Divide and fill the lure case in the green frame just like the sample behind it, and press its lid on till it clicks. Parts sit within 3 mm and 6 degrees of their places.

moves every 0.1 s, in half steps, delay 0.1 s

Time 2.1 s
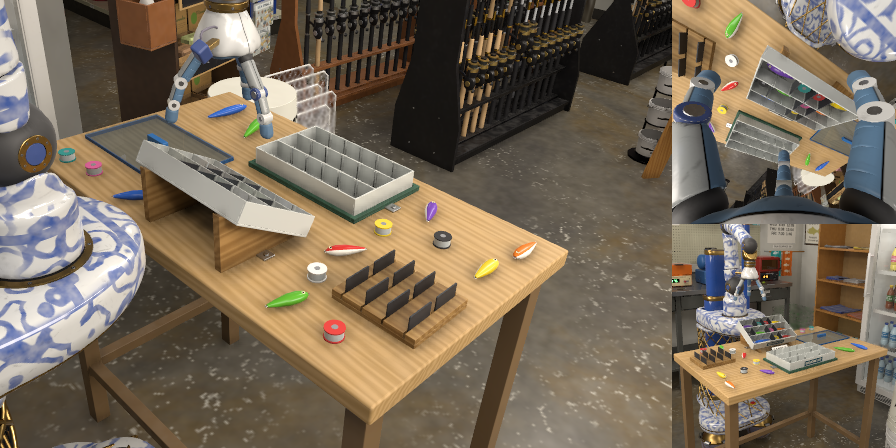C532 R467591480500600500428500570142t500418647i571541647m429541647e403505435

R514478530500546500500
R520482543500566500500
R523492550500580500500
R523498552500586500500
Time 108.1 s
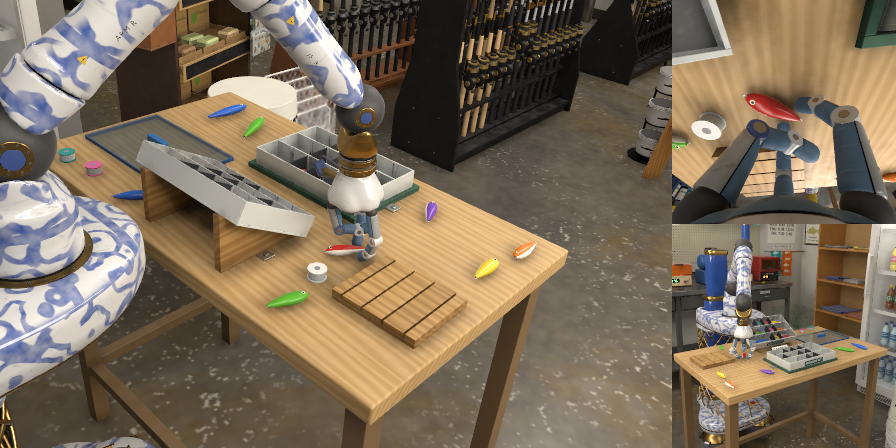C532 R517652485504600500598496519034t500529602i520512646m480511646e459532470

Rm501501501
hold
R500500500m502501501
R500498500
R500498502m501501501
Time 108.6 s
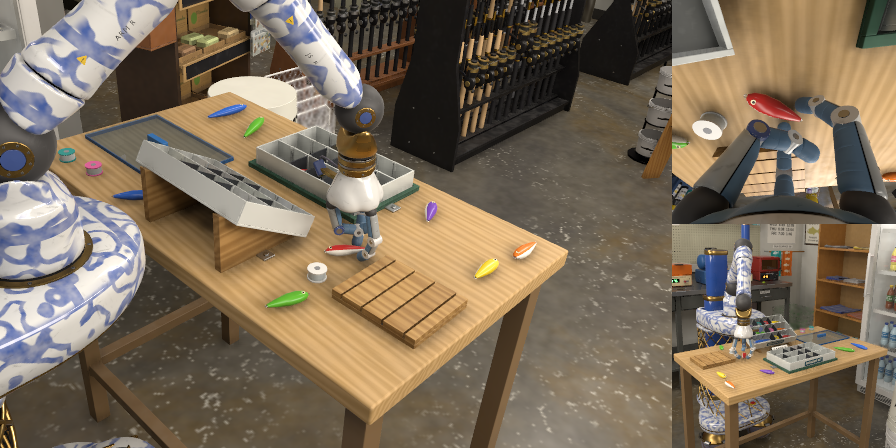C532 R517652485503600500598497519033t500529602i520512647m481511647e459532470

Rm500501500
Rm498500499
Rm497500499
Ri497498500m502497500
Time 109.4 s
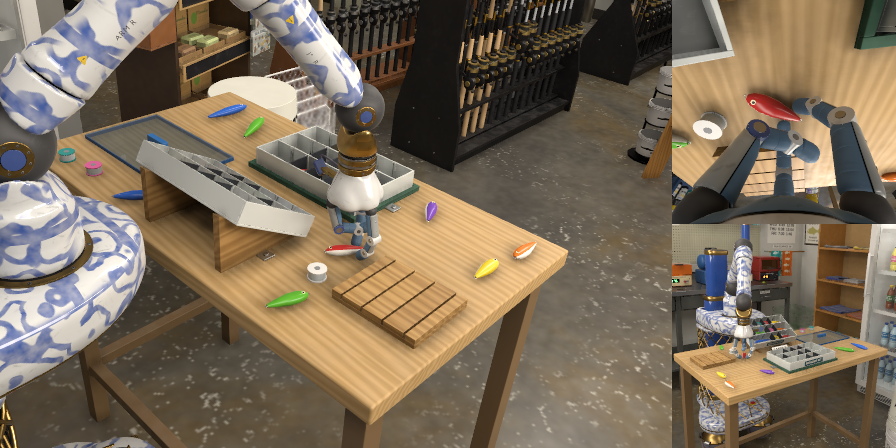C532 R517652485503600500598497519028t500529602i516509647m483509647e459532470

Ri497498500m504498499
Ri497498500m504498499
Ri496498500m504498499
Ri496498499m504498499
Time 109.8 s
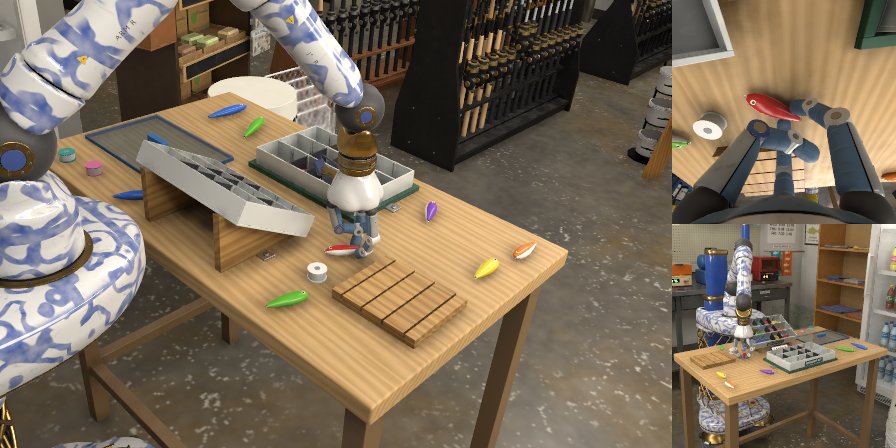C532 R517652485503600500598497519023t500529602i513507647m487507647e459532470

Ri495498499m504498499
Ri495498498m505498498
hold
hold
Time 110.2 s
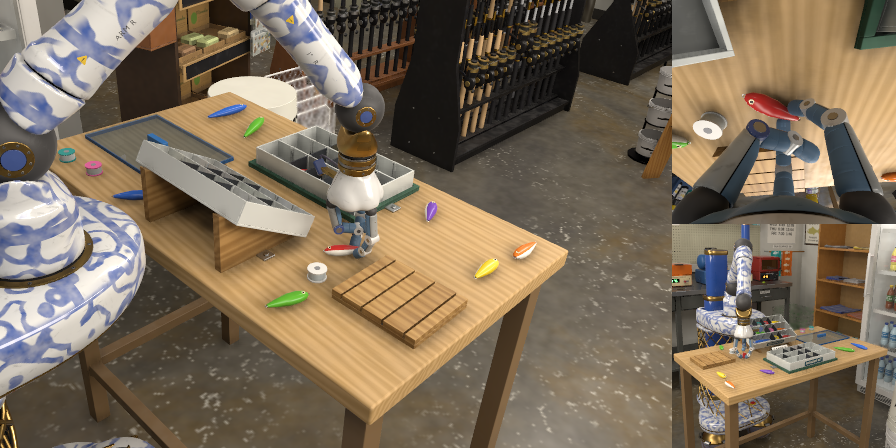C532 R517652485503600500598497519022t500529602i513506647m488506647e459532470

R500496500
R500490500t500499500
R500478500
R500464500502496500500
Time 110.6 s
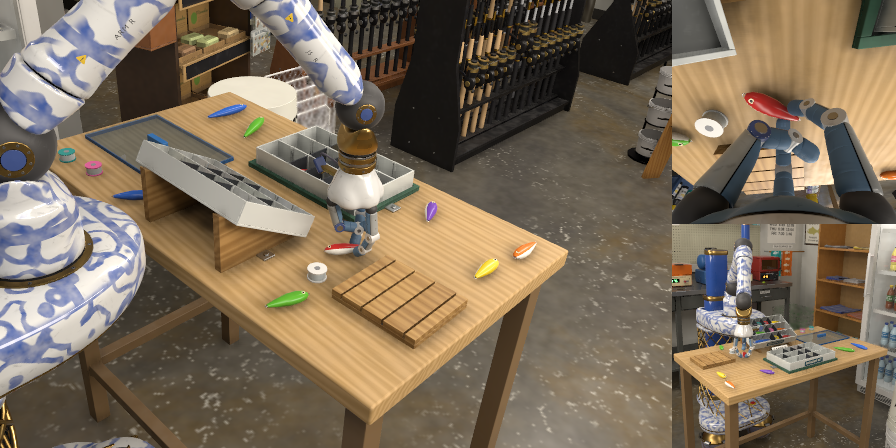C532 R517650485503600500598497519021t500528602i513506647m488506647e458531470

R499446510504486501500
R494434525504474503500
R490436557507460505500
R485446583511450506500
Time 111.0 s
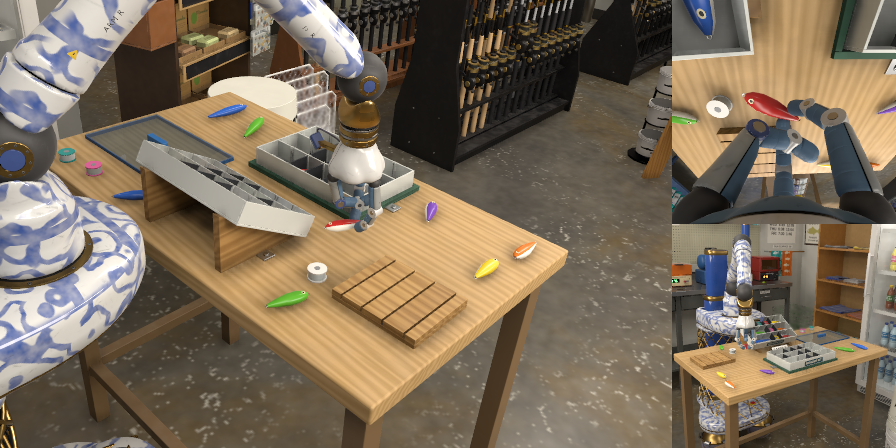C532 R515636494501600506591497541021t500528602i513506647m488506647e453526467

R485462593514442504500
R485476595514438504500
R485488593516438502500
R484496591518438500500
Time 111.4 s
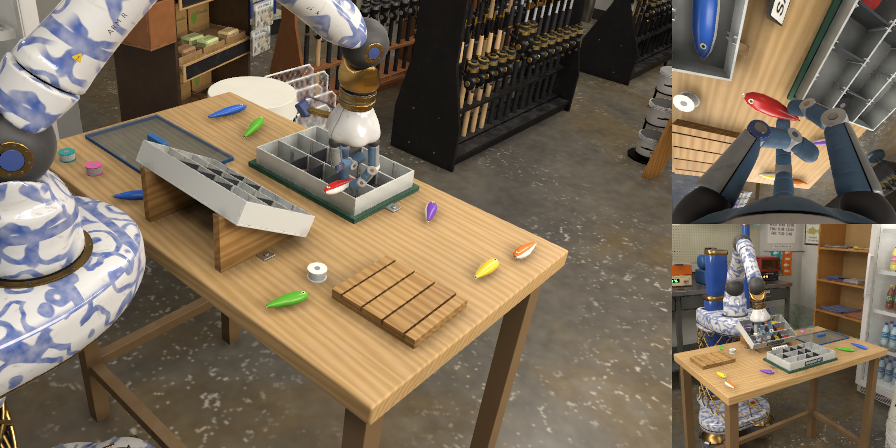C532 R512631514494599514564493576021t500528602i513506647m488506647e455528468

R484498587520438499500
R486498585521438497500
R487500583521440495500
R487500583523440495500
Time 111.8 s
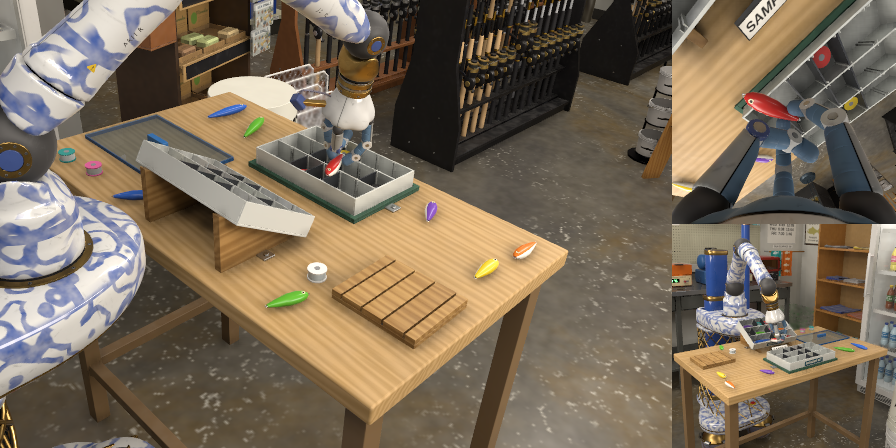C532 R509631530488597523529482594021t500528602i513506647m488506647e460534470

R486500585523440493500
R486500585525442491500
R484500589526442489500
R484500591526442487500
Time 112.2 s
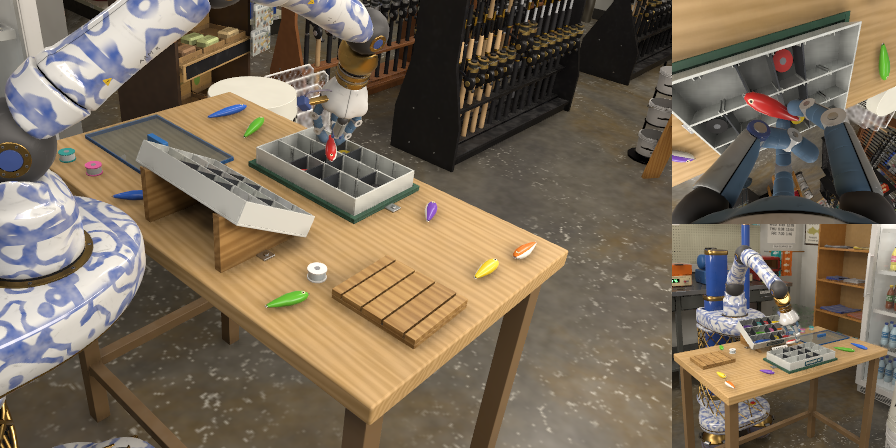C532 R506631549481593532486465593021t500528602i513506647m488506647e466542474

R482500599528444486500
R484500603528448486500
R485502597524456487500
R484506585519466491500
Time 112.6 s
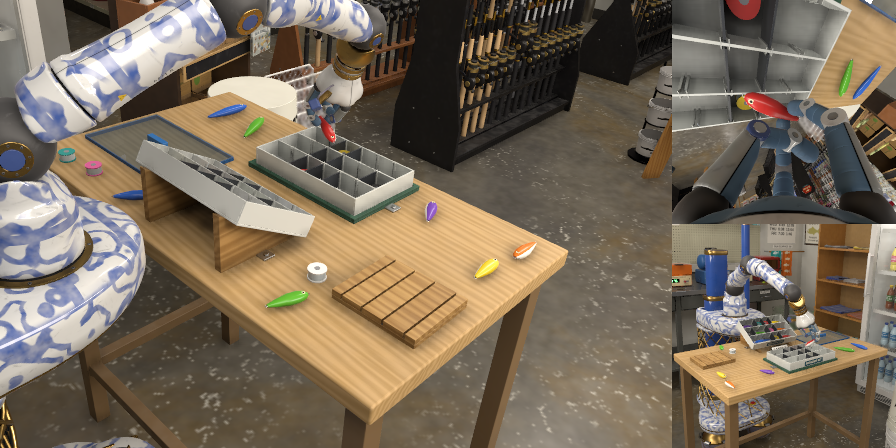C532 R502631570475588540449453572021t500528602i513506647m488506647e469555483

R490516557513478494500
R496524532509488495500
R498516514
hold
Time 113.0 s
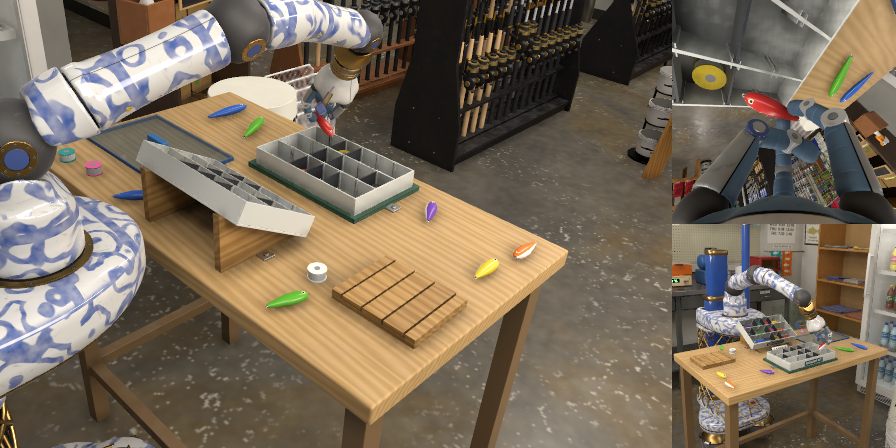C532 R501635579474586543440450562021t500528602i513506647m488506647e469564489

hold
hold
R504518501497502504500
R506536501497502508500
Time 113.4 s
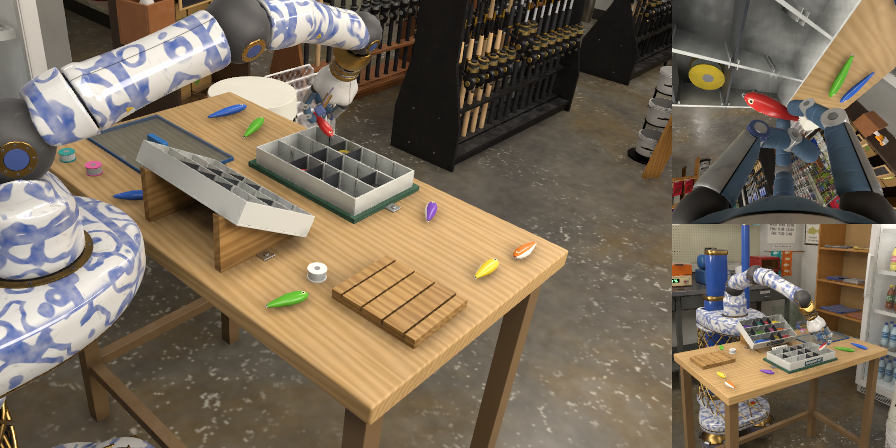C532 R501638579472586543441450563021t500528602i513506647m488506647e469565489

R504542501497502506500
R502536498
R503528496
R502522498
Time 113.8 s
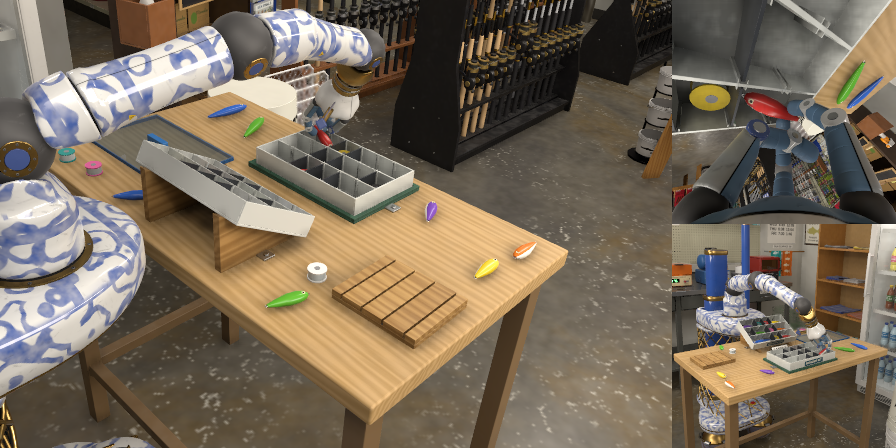C532 R501644579471586542442449564021t500528602i513506647m488506647e470571491

R502514498
R500508500
hold
R500502500
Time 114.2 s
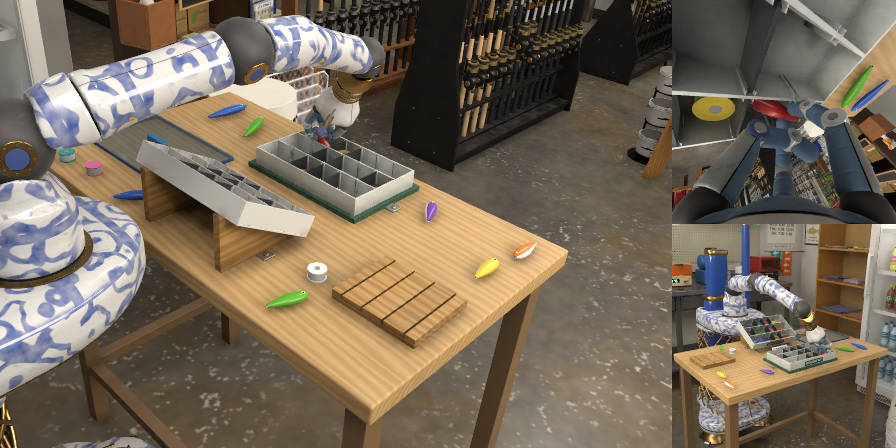C532 R502646579471586542442449564021t500528602i512506647m487506647e470572491

Rt500499499
hold
Rt500500499i503502500m497502500
Rt500500498
hold
Rt500500499i503500500m496501500
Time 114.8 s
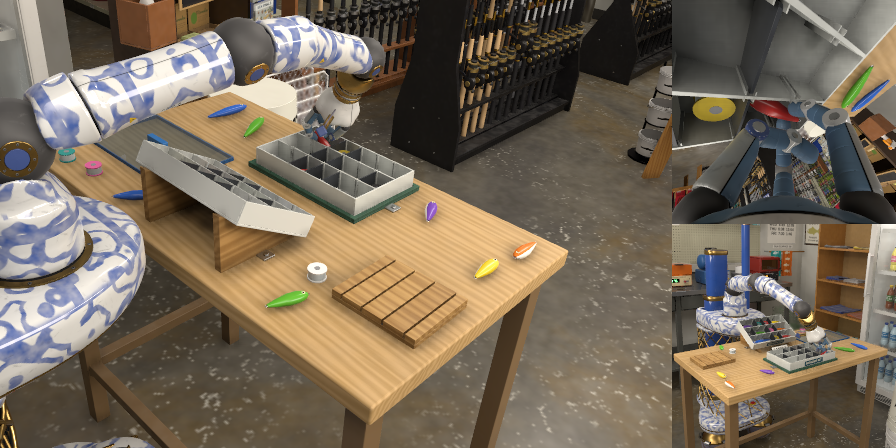C532 R502646579471586542442449564022t500527600i513508646m487507646e470572491

Rt500501501i504499500
Ri505499500m494501501
hold
hold
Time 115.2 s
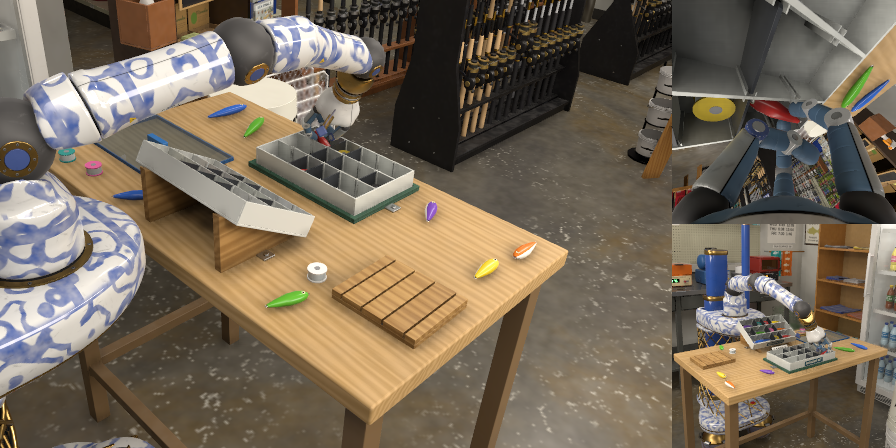C532 R502646579471586542442449564023t500528601i513508645m486508645e470572491

hold
hold
Rt500499499i503502499m497502499
hold
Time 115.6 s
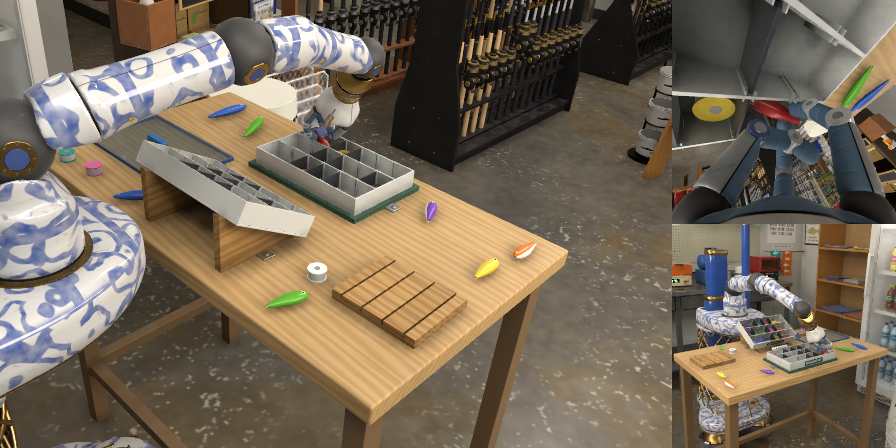C532 R502646579471586542442449564024t500528600i513508644m486508645e470572491

hold
Rt500500501i504501500m497501500
Ri505500500m495501500
Rt500501502i506500501m494500501
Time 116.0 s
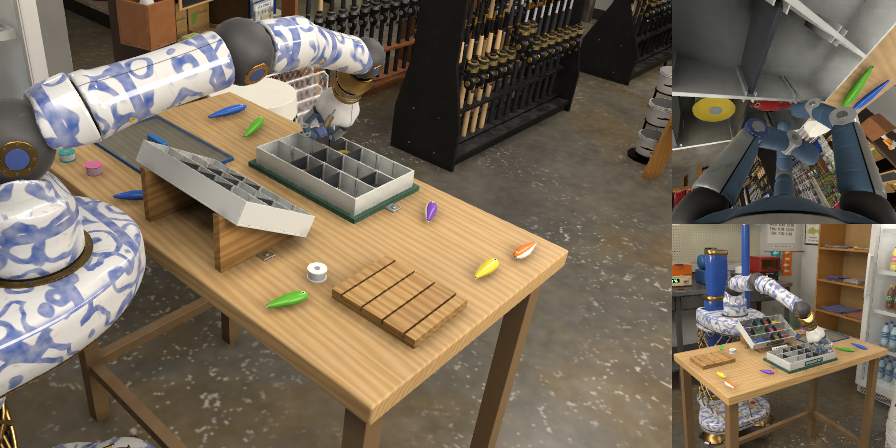C532 R502646579471586542442449564027t500528601i515510642m484509643e470572491

hold
hold
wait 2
R500498500i507503503m492504503
R500492500500502500500i509504504m490505504
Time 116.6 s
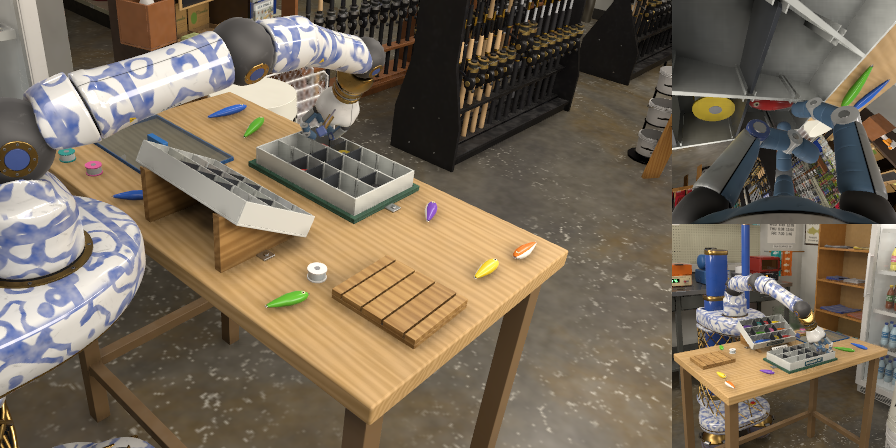C532 R502646579471586542442449564030t500528602i517511643m482511644e470572491

R503470496497508504500i511504504m489505504
R507450491493518507500i511503503m489504503
R522450475486536514500i504501501m496501501
R534466460479554521500i496498500m504498500
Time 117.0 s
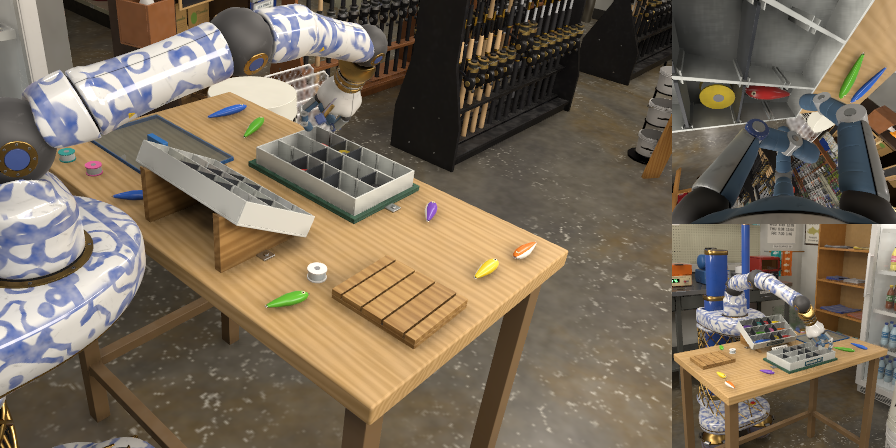C532 R504638576473587542455450574044t500528602i527514647m472514647e470567489

R539482455477560523500i493498500m507497500
R536492457477562523500i494498500
R534498458477562523500m504499500
R533498462479562521500
